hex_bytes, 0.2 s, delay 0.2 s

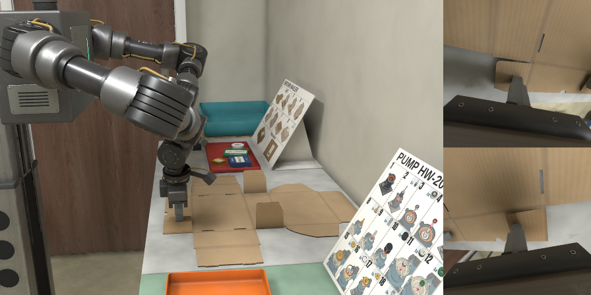R -120 513 1091, -2 97 25, 10 26 -96, 0. L -144 509 1307, 1 98 -20, 6 -20 -98, 0. Base. Camera 536, 0 28 96, 100 2 0

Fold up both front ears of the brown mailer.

800800800800800800FFF80470588F8C1803806FFB800800800
